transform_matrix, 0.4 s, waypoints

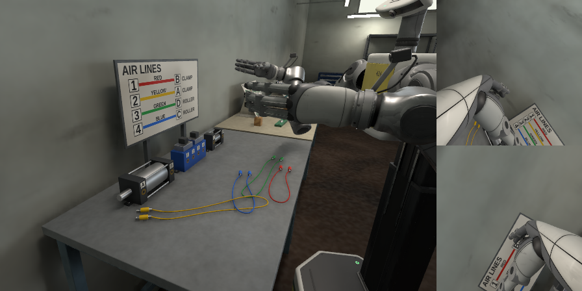R 590 -160 457, 74 65 17, 66 -75 3, 104, tips 9 -10 133, 25 112 135, 7 113 135, -11 113 131. L 501 465 427, 57 -82 2, -82 -57 1, 104, tips 9 10 133, 25 -112 135, 7 -113 135, -11 -113 131. Base. Camera 541 982 490, 14 -93 -35, -99 -15 1
right matrix: -0.150 0.658 0.738 0.590 -0.089 -0.752 0.653 -0.160 0.985 0.032 0.171 0.457; gripper: 0.104; thumb: 0.009 -0.010 0.133; index: 0.025 0.112 0.135; middle: 0.007 0.113 0.135; ring: -0.011 0.113 0.131
left matrix: -0.005 -0.824 0.567 0.501 0.020 -0.567 -0.823 0.465 1.000 0.007 0.020 0.427; gripper: 0.104; thumb: 0.009 0.010 0.133; index: 0.025 -0.112 0.135; middle: 0.007 -0.113 0.135; ring: -0.011 -0.113 0.131
base: 0.000 0.000 0.000

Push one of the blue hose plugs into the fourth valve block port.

right matrix: -0.148 0.658 0.738 0.590 -0.087 -0.752 0.653 -0.161 0.985 0.033 0.169 0.457
left matrix: -0.006 -0.824 0.567 0.501 0.019 -0.567 -0.823 0.464 1.000 0.006 0.019 0.428
base: -0.031 -0.049 -0.105
